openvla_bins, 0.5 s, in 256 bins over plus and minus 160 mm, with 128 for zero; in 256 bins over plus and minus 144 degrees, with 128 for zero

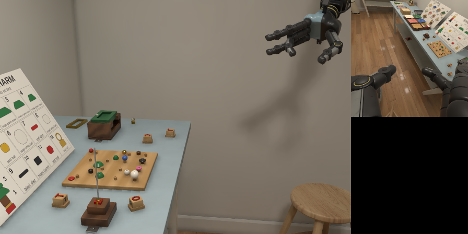R 396 -188 1065, -51 75 -42, -83 -29 47, 64, tips 0 -46 174, 30 121 160, 0 41 173, -30 121 160. Base. Camera 1261, 0 -95 -31

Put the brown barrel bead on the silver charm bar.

128 128 128 128 128 128 111 128 128 126 128 128 127 128 130 129 128 128 127 128 128 140
